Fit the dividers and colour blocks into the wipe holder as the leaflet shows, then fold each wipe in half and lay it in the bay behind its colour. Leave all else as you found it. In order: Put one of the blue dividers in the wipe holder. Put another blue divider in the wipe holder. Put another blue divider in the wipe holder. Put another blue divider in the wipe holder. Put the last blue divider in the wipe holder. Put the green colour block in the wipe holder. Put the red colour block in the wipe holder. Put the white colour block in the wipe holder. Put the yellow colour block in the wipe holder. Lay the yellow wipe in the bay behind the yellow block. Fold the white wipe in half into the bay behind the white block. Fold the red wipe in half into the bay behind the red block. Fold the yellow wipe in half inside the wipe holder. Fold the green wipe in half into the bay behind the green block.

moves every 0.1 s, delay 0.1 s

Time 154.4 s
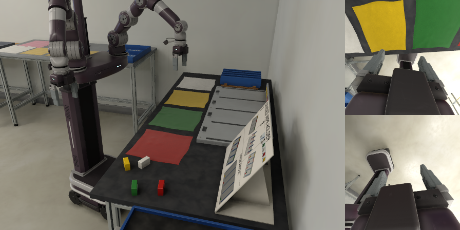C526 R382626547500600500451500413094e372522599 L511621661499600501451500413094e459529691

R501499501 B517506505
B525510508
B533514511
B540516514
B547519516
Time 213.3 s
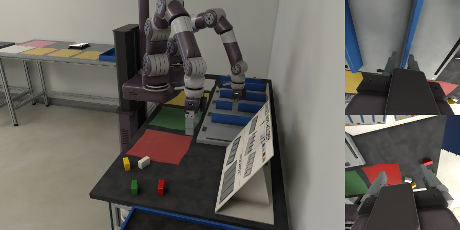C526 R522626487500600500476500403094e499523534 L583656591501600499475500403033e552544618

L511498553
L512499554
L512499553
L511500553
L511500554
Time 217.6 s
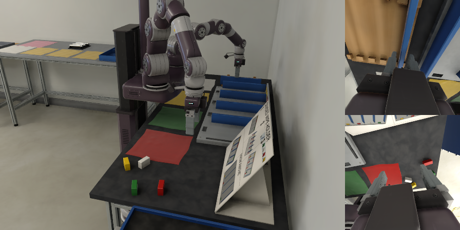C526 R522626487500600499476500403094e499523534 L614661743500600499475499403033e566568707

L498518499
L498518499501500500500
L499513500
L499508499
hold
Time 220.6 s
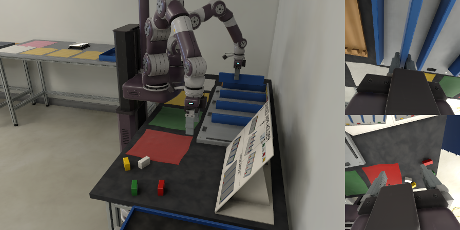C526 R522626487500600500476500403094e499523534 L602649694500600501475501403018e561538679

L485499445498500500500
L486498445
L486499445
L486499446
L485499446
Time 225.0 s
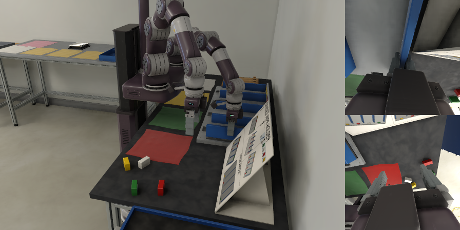C526 R522626487500600500476500403094e499523535 L570665543500600500475500403018e542567593

L500504501
L500504501
L500504501
L499504501
L499504501
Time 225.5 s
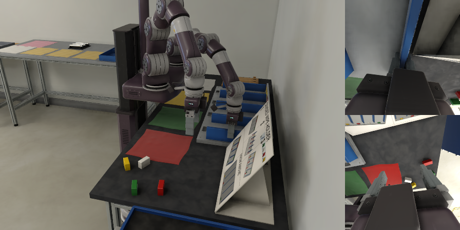C526 R522626487500600500476500403094e499523535 L570668543500600500475500403018e543569593

L499504501
L499504501
L499504502
L500504502
L500504502
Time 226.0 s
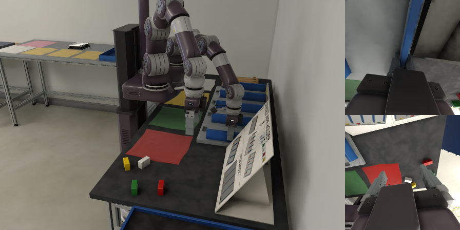C526 R522626487500600500476500403094e499523535 L570671543500600500475500403018e543572592

L500498501
hold
hold
hold
hold
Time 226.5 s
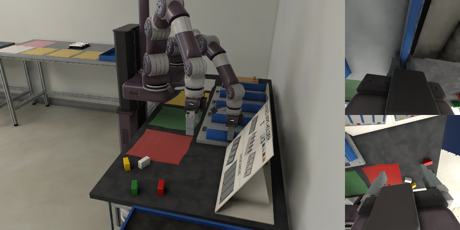C526 R522626487500600500476500403094e499523534 L570671543500600500475500403018e543572592

hold
L499499501500500500515
hold
hold
hold
R496500500 L499488502
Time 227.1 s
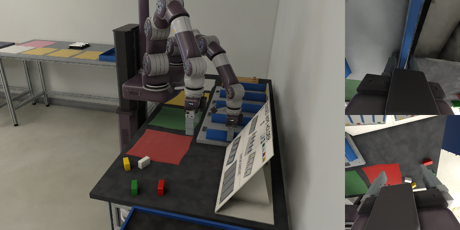C526 R522626487500600500476500403094e499523534 L570671543500600500475500403033e543572592

R492502498500499500500 L499475503
R487504495500497500500 L498461506
R484505493500497500496 L498454511501500500503
R483506493500497500500 L501459525
R483506494499497500500 L505470540
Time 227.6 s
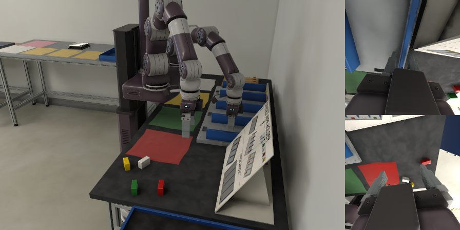C526 R517628484500600500479500402090e497524532 L570656545500600500475500403036e541559596

R484506494499497500500 L507482550
R483506493500497500500 L508489554500500500503
R483506493500497500500 L507492555
R483506492499497500496 L507492555
R483506493499497501500 L507493554
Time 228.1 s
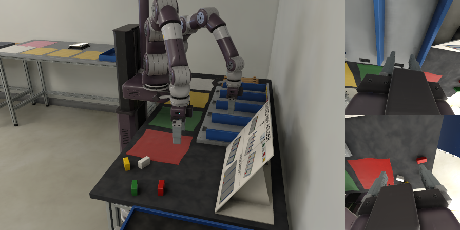C526 R509632480501600500484500401090e494526528 L573646570501600499475499403039e542541611

R483506493500498501500 L508493555502500501505
R483506493500498500500 L508493556
R483506492499497500497 L508493555
R483506493499497500500 L508493555
R483506493500497500500 L507493555501500500504
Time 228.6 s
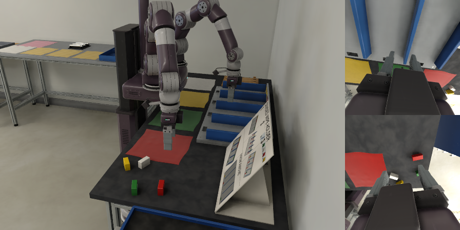C526 R500636475500600500489500401083e491529523 L577643598500600499475499403044e544531627

R483505493500497500500 L507493555
R483506492499497500497 L507493556
R483506492499497501500 L505494556
R483506493499497501500 L503495556502500500503
R483506493500497500500 L499496556
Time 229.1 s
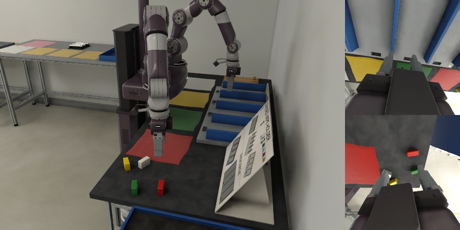C526 R491640470500600500495500400080e487532518 L580639626500600499475499403048e544524643

R483506493500497500497 L496496556
R483506493499497500500 L494497556
R484506492499497500500 L493498556
R484506493500497500500 L492498557
R484506493500497501500 L493497556502500500503
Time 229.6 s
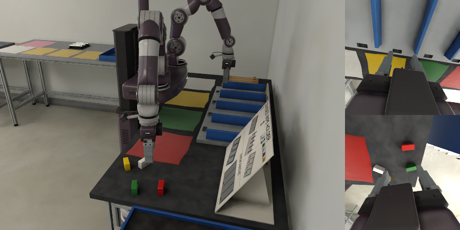C526 R482644466501600500501500400077e482536514 L577637655500600499475499403051e540521658

R483506492499497501500 L492497556
R483506492499497500496 L492497556
R484507493499498500500 L493498556
R485509493499498500500 L493498556
R487512494500498501500 L492498556
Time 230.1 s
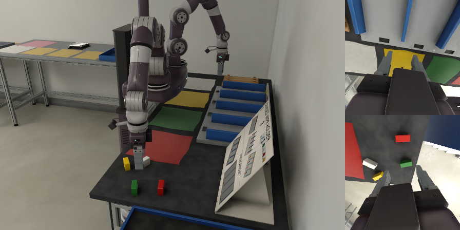C526 R474648461501600500506500400073e477541510 L573636683500600499475499403054e537520671

R490514496500498501500 L492498556502500500503
R493516497 L493497556
R495517498499499500497 L493497556501500501503
R497518499 L492498556501500501500
R499518501 L492498555
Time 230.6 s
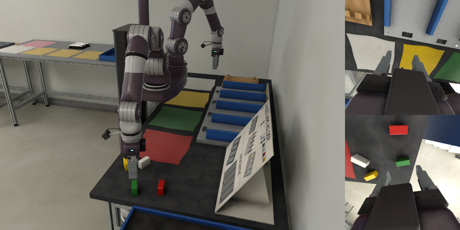C526 R469656458500600500509500400070e474548505 L569634712500600499475499403059e536523685

R500517501 L493498550
R500515501 L494498544
R500511500 L495499535
R500508500 L497499525
L498500514
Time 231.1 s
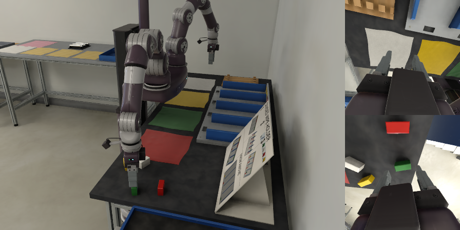C526 R468665458500600500510500400070e474554502 L565633736500600499475499403059e535527697

hold
hold
R500500500
hold
hold
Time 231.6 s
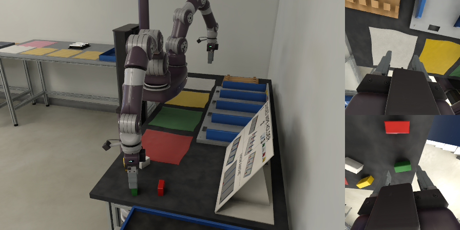C526 R468666458500600500510500400070e474555502 L565633739500600500475500403059e535528699

L500500500
hold
L501500500
hold
L500500500
hold
R501504501
R501514501
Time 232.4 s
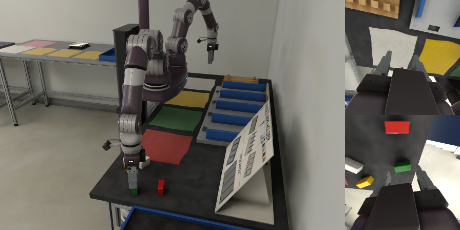C526 R468666458500600500510500400070e474555502 L565634739500600500475500403059e535528699

R501519501500501500500
R501519501
R501514500
R500506500500500500500
hold
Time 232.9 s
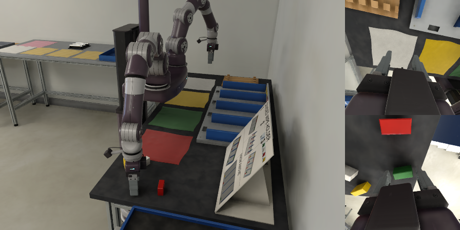C526 R469674458500600500509500400070e474561499 L565633739500600500475500403059e535528699

hold
R500499501500500500460
R500499501500500500460
R500499500500500500460
R500500500500500500490
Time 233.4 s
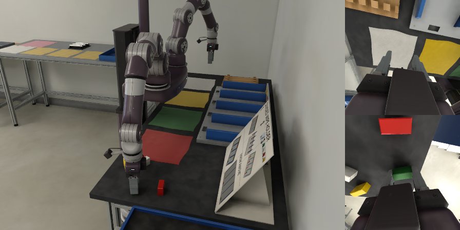C526 R469675458500600500509500400049e474561499 L565634739500600500475500403059e535528699

R500500500500500500490
R500500501500500500490
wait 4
R500489500
R501478501
R504467506500501500500
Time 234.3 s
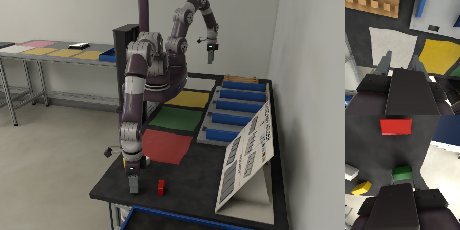C526 R469672458500600500509500400049e474560500 L565633739500600500475500403059e535528699

R509463514
R517473526500502500500
R524487535501503500500
R527496540501504500500
R528499541501504499500
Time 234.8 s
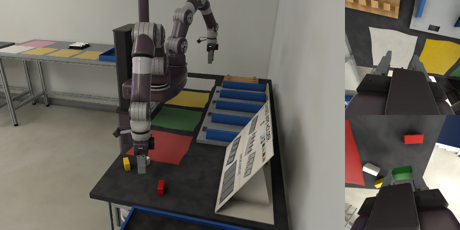C526 R477659471500600500505500400049e478545508 L565634739500600500475500403059e535528699

R527500541501503499500
R527499541501503500500
R528499542500504500500
R528499542500504499500
R527499541501503499500
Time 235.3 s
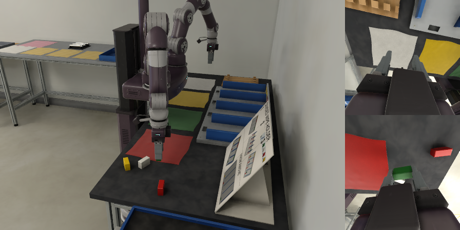C526 R491659493499600499498499400049e487538518 L565634739500600500475500403059e535528699

R527499541501503500500
R528500541501503500500
R528499541501504499500
R527499540501504499500
R527499541501503499500e521498527 Le500499500
